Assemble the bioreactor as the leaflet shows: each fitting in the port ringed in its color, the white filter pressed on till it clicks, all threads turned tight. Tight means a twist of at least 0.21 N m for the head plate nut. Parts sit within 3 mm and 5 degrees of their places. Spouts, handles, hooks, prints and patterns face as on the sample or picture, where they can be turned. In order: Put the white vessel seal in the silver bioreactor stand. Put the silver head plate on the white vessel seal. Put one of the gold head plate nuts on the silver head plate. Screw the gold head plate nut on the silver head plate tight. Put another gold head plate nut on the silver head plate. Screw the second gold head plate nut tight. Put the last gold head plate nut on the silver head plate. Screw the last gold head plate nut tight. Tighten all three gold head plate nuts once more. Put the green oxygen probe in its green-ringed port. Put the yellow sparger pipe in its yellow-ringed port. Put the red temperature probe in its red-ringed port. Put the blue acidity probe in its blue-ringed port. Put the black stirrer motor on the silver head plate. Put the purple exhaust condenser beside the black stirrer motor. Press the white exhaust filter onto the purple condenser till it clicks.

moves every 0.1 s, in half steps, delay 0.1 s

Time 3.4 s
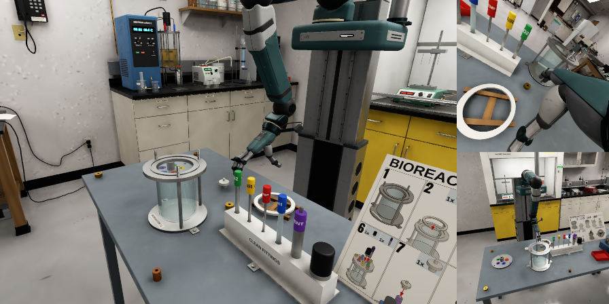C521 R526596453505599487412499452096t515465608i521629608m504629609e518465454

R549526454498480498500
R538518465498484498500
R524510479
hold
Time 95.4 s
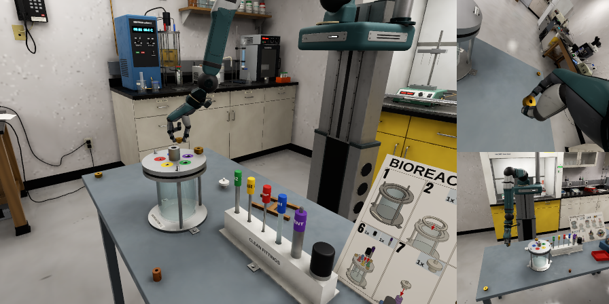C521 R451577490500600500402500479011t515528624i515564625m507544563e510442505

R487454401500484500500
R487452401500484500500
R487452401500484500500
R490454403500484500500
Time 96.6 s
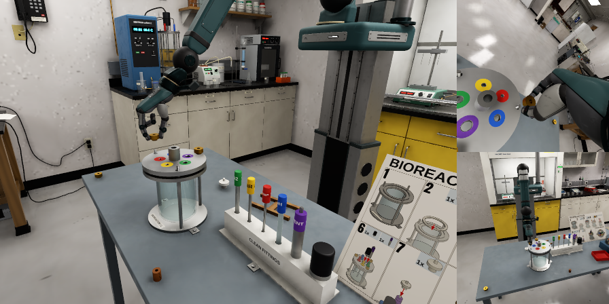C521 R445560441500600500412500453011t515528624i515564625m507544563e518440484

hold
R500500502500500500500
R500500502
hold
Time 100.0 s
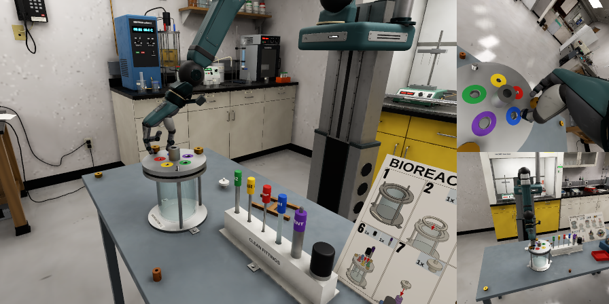C521 R450569438500600500413500451021t515521624i515572626m506543574e518445482

R487502528500506500500
R484502534500506500500
R485502538500506500500i499493499
R482502535500506498500i499490498
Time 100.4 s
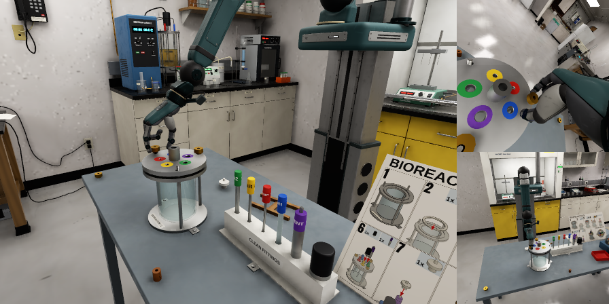C521 R448569442499600500412499453025t515521624i516579626m506543574e517445484

R464500505i500489498
R445498477i500496499
R464500468500498500500i500501501
R494502472500496500500
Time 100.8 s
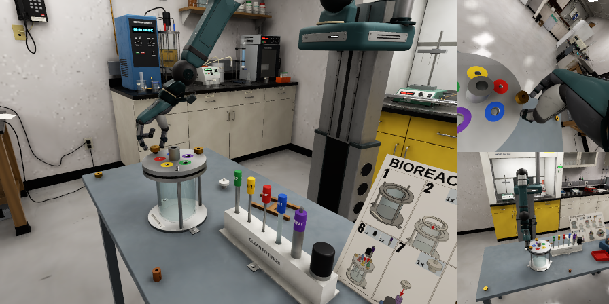C521 R439569443500600500410500456020t515521624i515569624m506543574e516451485

R513500474500494502500i500502501
R517500472500494502500t505503500
R514500466500496500500t508505500
R516500470498496500500t510509500
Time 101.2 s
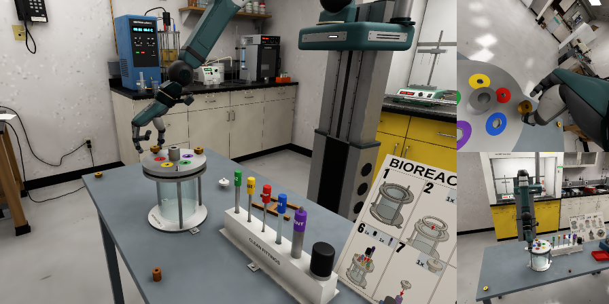C521 R441569439500600501412500452028t508515624i515572626m506543574e517452483

R536500495t508512500
R554500525
R537498536500502500500t499501500
R506498531500504500500t497498500
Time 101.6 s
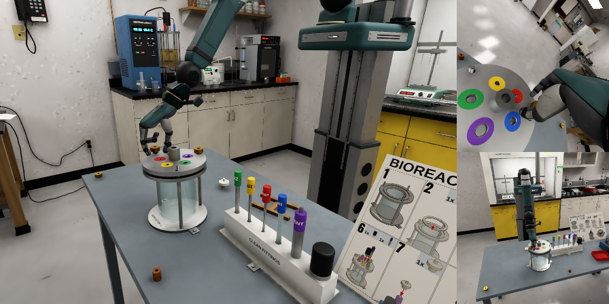C521 R449569437500600500413500451018t518524624i515572626m506543574e518446481

R487502526500506500500t497497500
R482502533500506498500
R481502543502506498500i499494499
R480502537500506498500i499490498
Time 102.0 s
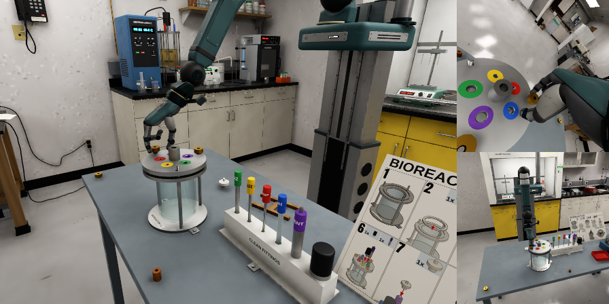C521 R448569442499600500412499453024t516522625i516579626m506543574e517445483

R462500505500504500500i500489498
R446500475i500497500
R466502468500498500500i500501501
R494500472500496500500i500502501
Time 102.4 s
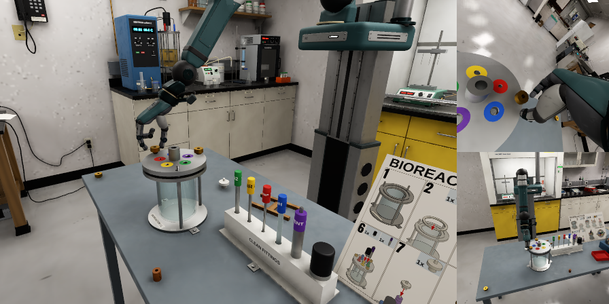C521 R439569443500600500410500456020t515521625i515570625m506543574e516451485

R511498474500494500500i500502500
R516498470500494500500t505503500i500501500
R514498466498496502500t508505500
R516500470498496502500t509509500
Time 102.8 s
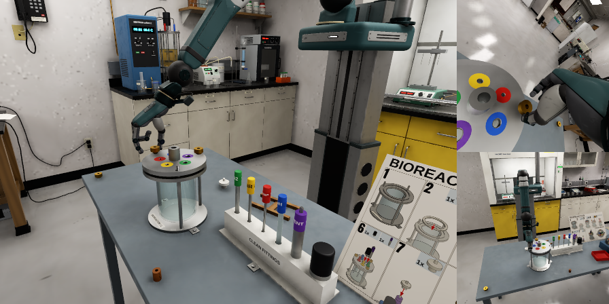C521 R442569437500600501412501452029t510514625i515572625m506543574e518452482

R536500497t507512499
R554500525t502507499
R537498534500502500500t499501500
R506498530500504500500t497498500
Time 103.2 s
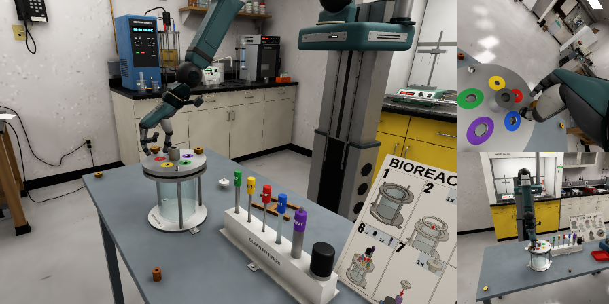C521 R449570437499600500413499450019t518524624i515572626m506543574e518447481

R487502526500506498500
R482502533502506498500i499497499
R483502542502506498500i498494499
R480502537500506500500i499491499
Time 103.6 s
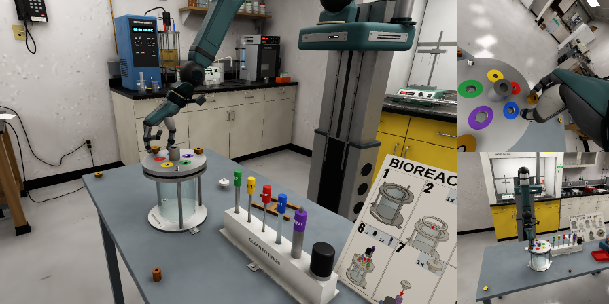C521 R448569442499600500412499453024t515522624i516579626m506543574e517445483

R463502507500504500500i500490499
R446500475i501497499
R465500466500498500500i500501500
R494500472500496500500
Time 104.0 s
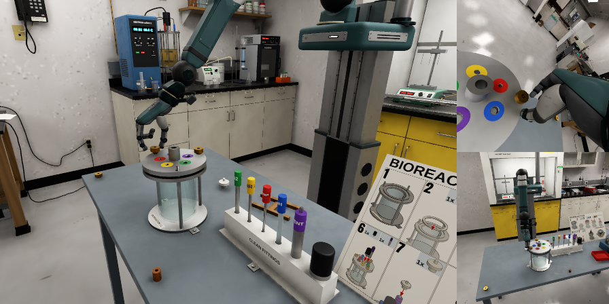C521 R440569444500600500410500456019t515522624i515570625m506543574e516450485

R511498474500496502500
R516500470500494502500t505502500
R516500466500494500500t508504500
R516500470498496500500t511509500
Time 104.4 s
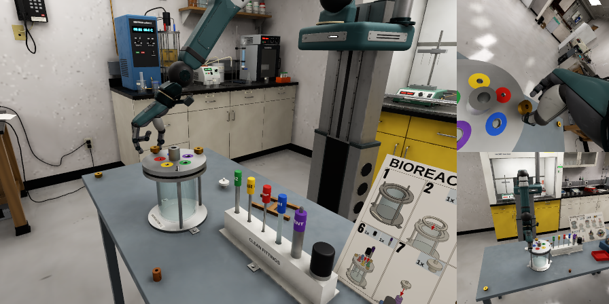C521 R442570438500600501412500452029t509514624i515571625m506543574e518452482

R536498495t508512500
R554498525
R535498536500502500500t498500500
R504500532500504500500
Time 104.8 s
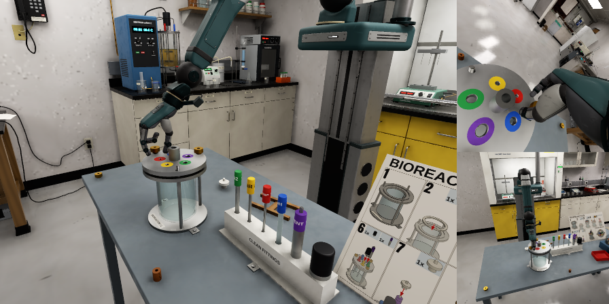C521 R449570437499600500413499451018t518524624i515572625m506543574e518447481

R487502528500504498500t497497500
R484502532502506498500
R483502540500506498500i499494500
R482502537500506500500i499491499
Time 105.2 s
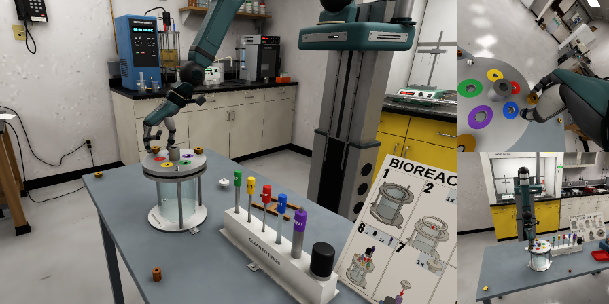C521 R448569442499600500412499453024t516522624i515579626m506543574e517445483

R465502507500504500500i500490499
R444502475i500497500
R463502466500498500500i501501500
R496500472500496500500
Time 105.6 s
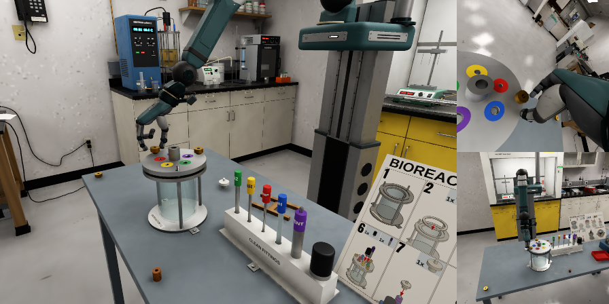C521 R440570444500600500410500456020t515522624i515570625m506543574e516450486

R513496474500494500500i500501500
R516498470t505503500
R514500466498496502500t508505500
R516498470498494502500t510509500
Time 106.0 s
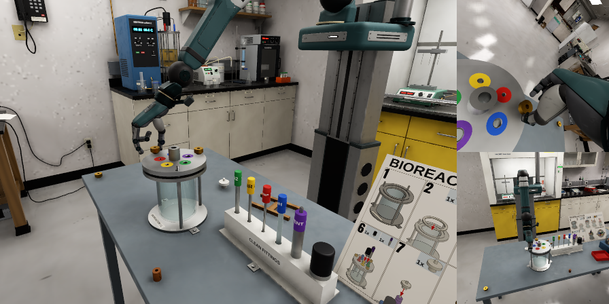C521 R441570438500600500412501453028t509515624i515572625m506543574e517452483

R536498495t507512499
R554500525t502506499
R535500536500502500500t498500500
R504500532500504498500
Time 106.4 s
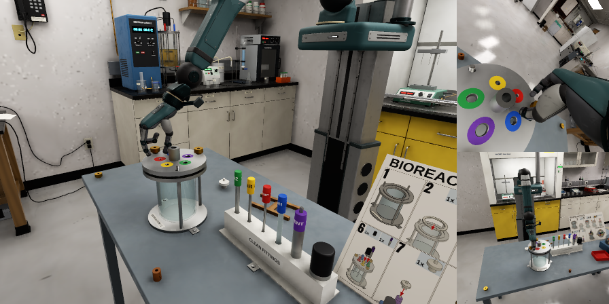C521 R449570437499600500413499450018t518524624i515572625m506543574e518447481

R487502526500506498500
R482502533500506498500t499499500
R483502542500506498500t499499500i498495499
R483502538500506498500i499491499
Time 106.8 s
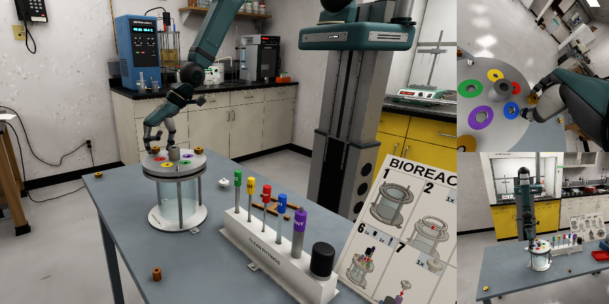C521 R448570442499600500412499453023t516523624i516578626m506543574e517445483

R465500507i500490499
R445500477i500497500
R457500477i500501500
hold
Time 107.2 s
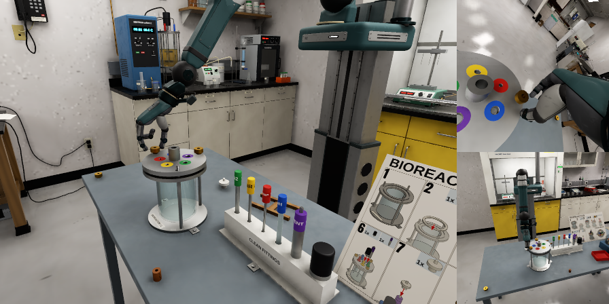C521 R440570444500600500410500456019t515522624i515570625m506543574e516451486

hold
hold
R504500487500498500500
R511502476500496500500
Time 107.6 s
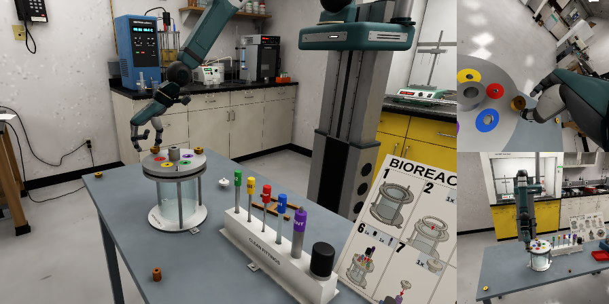C521 R438570443500600500410500456020t515522624i515571625m506543574e516452486

R515502472500494500500
R516500470500494500500t506501500
R516500468500496500500t509504500
R517500472498496502500t512508500
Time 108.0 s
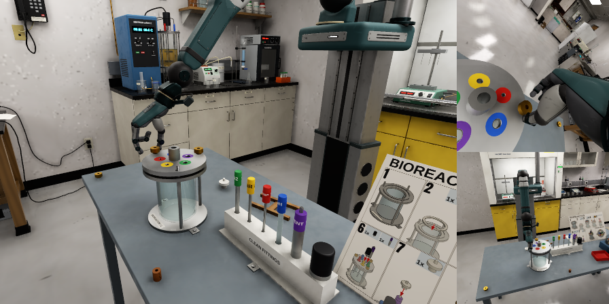C521 R442570438500600501412501452028t508514624i515571625m506543574e517452482

R534500496t509511499
R553500523t503507499
R537500534500502500500t498501500
R506500530500504498500t496498500
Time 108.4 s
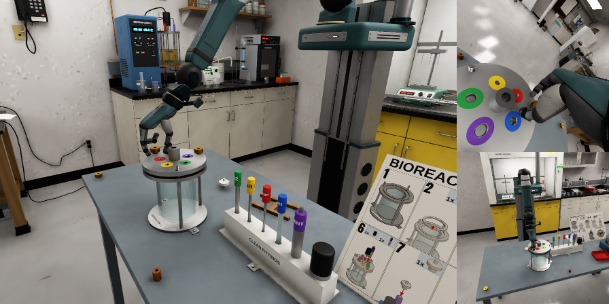C521 R449570437499600500413499451019t519524624i515571625m506543574e518447481

R487502528502506498500t497498501
R482502535502506498500
R483502542500506500500i499494499
R482502537500506500500i499491499
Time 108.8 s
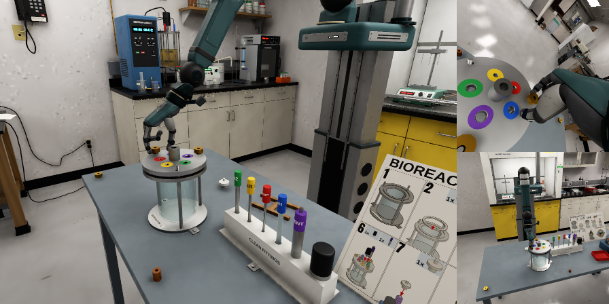C521 R448570442500600500412500453024t515522625i516579626m506543574e517445483

R464502505i500490499
R444502475i500497500
R463502466500498500500i501501500
R496500472500496500500
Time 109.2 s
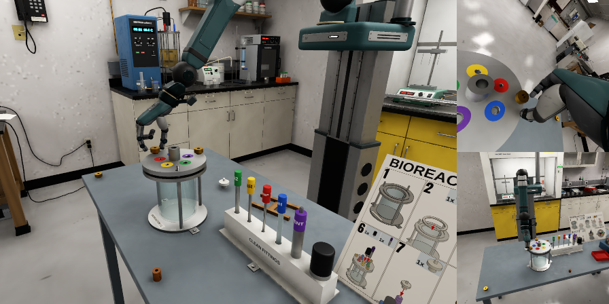C521 R440570444500600500410500456020t515522625i515570625m506543574e516451486

R513496474500496500500i500502500
R514498470500496500500
R514500466500494502500t508505499
R516498470t510509499
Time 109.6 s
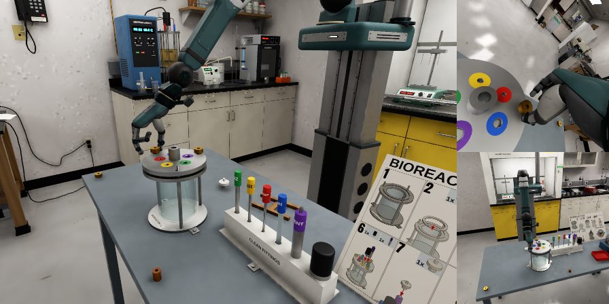C521 R442570438500600500412501452029t509513625i515572625m506543574e517453482

R536498495498498500500t508512498
R554500525t503507499
R537498536500502500500t499500500
R504498530500504500500t497498501
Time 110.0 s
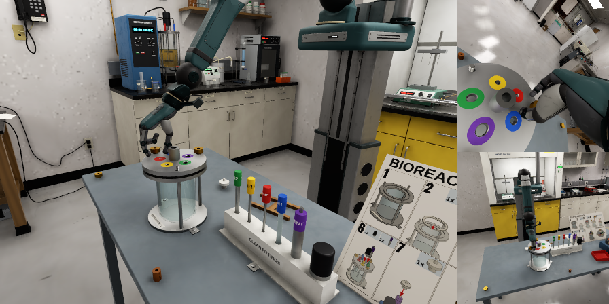C521 R449570437500600500413500451018t518524623i515572625m506543574e518447481

R487502526500506500500
R484502532i499497500
R483502540500506498500i498494500
R482502537500506498500i499490499
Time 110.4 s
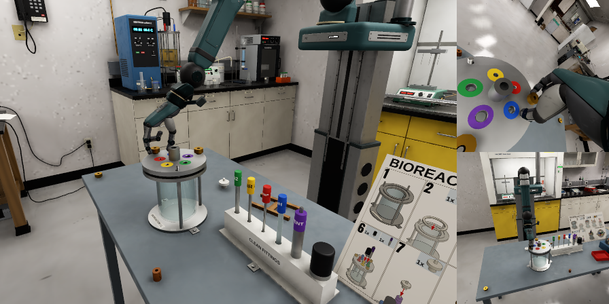C521 R448570442499600500412499453024t516522624i516579626m506543574e517446483

R463502507i500490499
R444500475i500497500
R463500466500498500500i500501500
R496500472500496500500i500502500
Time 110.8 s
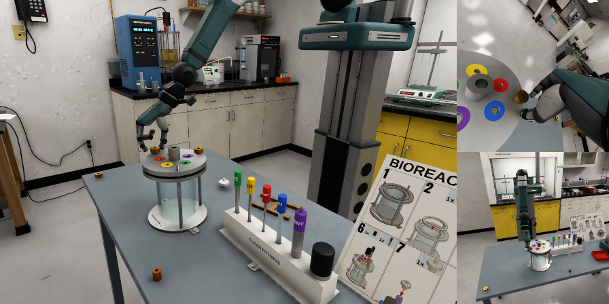C521 R440570444500600500410500456019t516522624i515570625m506543574e516451485

R513498474500496500500
R516500470500496500500t505502500
R514500466500494502500t508505500
R516500470t510509500
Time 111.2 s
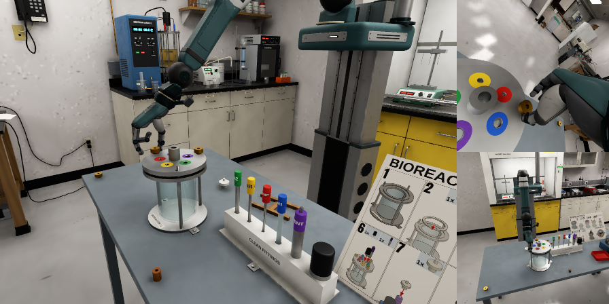C521 R441570438501600500412501453027t508515624i515571625m506543574e517453483

R536498495498498500500t507512499
R554500525
R537500536500502500500t499502500
R504500532500504500500t497498500
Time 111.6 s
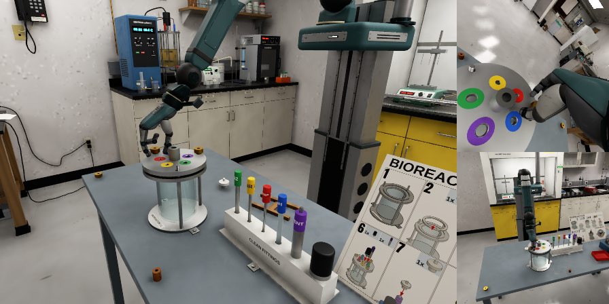C521 R450571438500600500413500451018t518525624i515571625m506543574e518446482

R487500526500506500500
R482500533
R483502542500506498500t499499500i498494499
R482502537500506498500i499491499
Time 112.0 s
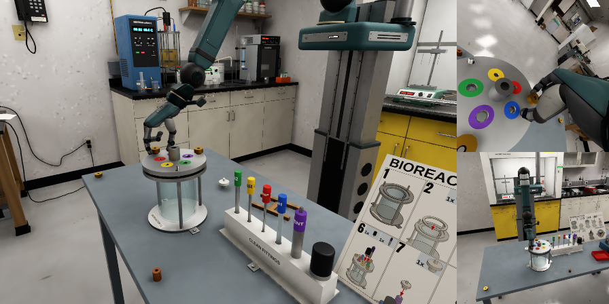C521 R448570442499600500412499453023t515523624i516579626m506543574e517446483

R463500507i500490499
R444500475i501497500
R463502466500498500500i500501500
R496500472500496500500
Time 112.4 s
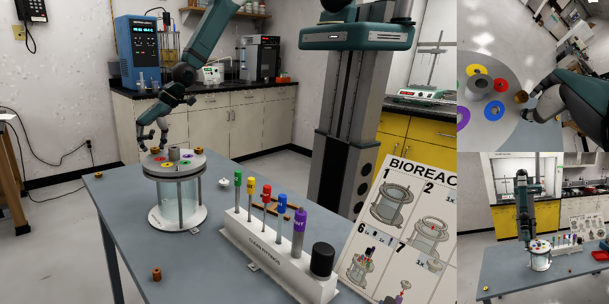C521 R440570444500600500410500456019t515522624i515570625m506543574e516451485

R513498474500496500500
R514500470498496502500t505502500
R514500466498494502500t508504500
R515500472t511509500
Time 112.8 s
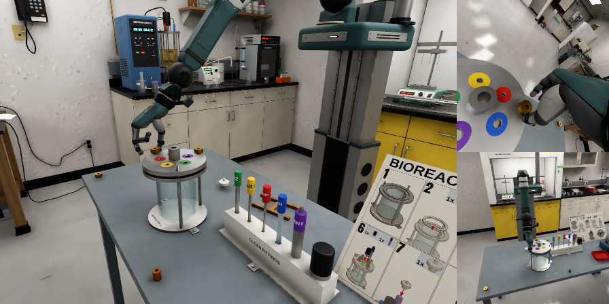C521 R441571439500600500412500453028t507515624i515571625m506543574e517453483

R513500504500500500500t510512500
R511500539500504500500t506511499
R509500535
R504500514500502500500t499503500
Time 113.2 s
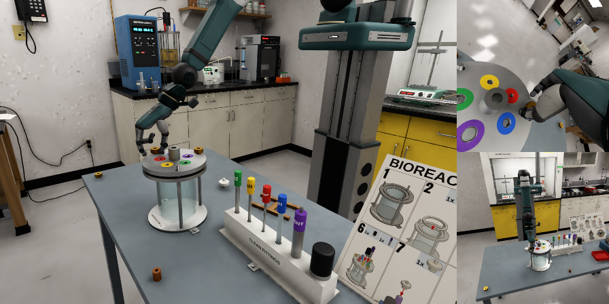C521 R444571439500600500412500452018t520524624i515572625m506543574e517450483

Rt496497500
hold
R500496500t496495500
R500482502
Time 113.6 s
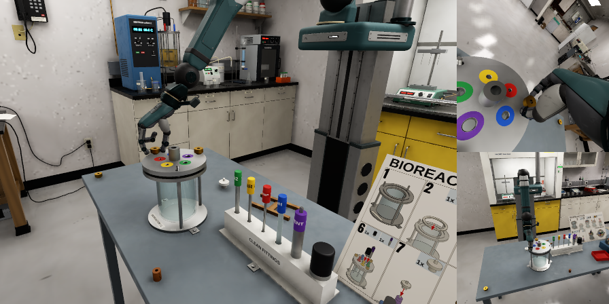C521 R445571440500600500412500453018t517524624i515572625m506543574e517449483

R500462500
R500438500
R500418500
R500406502500500500500
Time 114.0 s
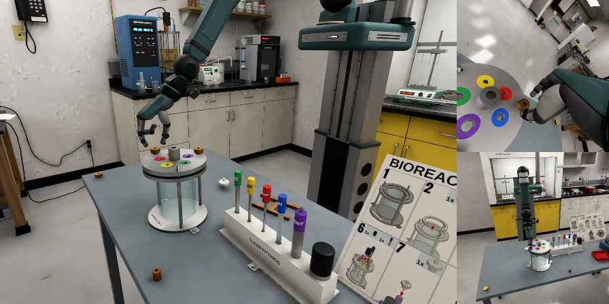C521 R444560440499600500412499453021t515521624i515572625m506543574e518438484

R500402500
R500400500
R502402500
R500406500
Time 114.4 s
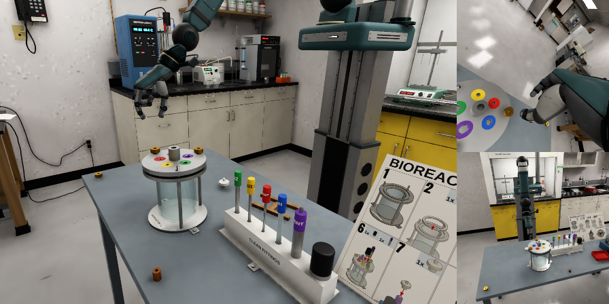C521 R445541441499600500412499453021t515521624i515572625m506543574e521424486

R500414500
R500436500
R500458500
R500478498
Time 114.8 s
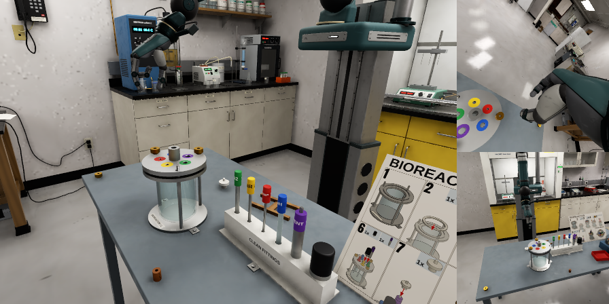C521 R445523441499600500412499453021t515521624i515572625m506543574e526412488

hold
hold
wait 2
B500500499
B504500492
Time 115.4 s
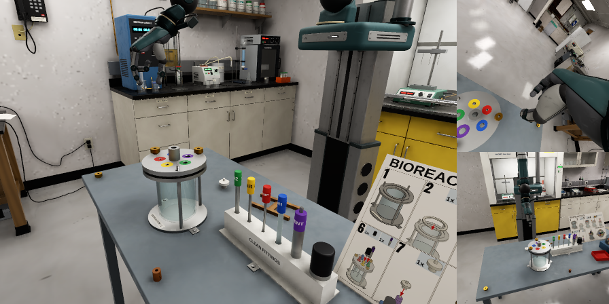C521 R445520440499600500412500453021t515521624i515572625m506543574e527410489

B510500480
R494502503 B516499465
B522499452
R496502502 B527499442
